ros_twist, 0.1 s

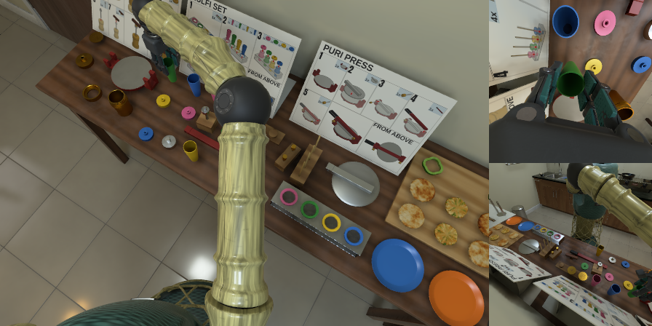R 949 13 146, 0 0 -100, -77 63 0, 40. Base. Camera 207 -256 1043, 38 1 -93, -1 -100 -1

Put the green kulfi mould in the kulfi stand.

twist: {linear: {x: -0.208, y: -0.070, z: 0.140}, angular: {x: 0.00, y: 0.00, z: 0.00}}
gripper: {position: 0.035}
cmd_vel: {linear: {x: 0.000, y: 0.000}, angular: {z: 0.00}}
